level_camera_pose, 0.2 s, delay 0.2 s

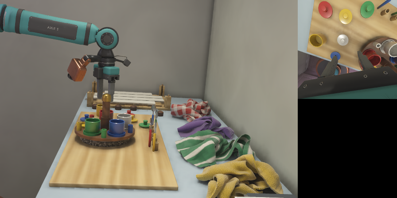R -149 303 1344, 0 100 -1, 65 -1 -76, 62. Camera 428, 1 22 98, 100 -7 0
R463576586500600499565499424062

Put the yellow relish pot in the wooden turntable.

R458583614500600500552500415062
